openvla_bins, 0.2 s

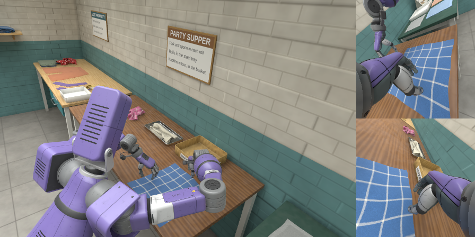R 76 305 1245, -5 87 48, -13 -49 87, 44, tips 15 17 124, 21 76 126, 4 76 125, -13 77 122. L -168 316 1197, -5 88 48, -98 -14 16, 44, tips 15 -17 124, 21 -77 125, 4 -76 125, -13 -77 122. Base. Camera 937, 7 -88 -46

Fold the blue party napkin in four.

128 129 137 130 111 118 117 128 128 128 128 128 128 128 128 128 128 128 128 128 138 117 127 151 140 117 128 128 128 128 128 128 128 128 128 128 128 128 128 128 128
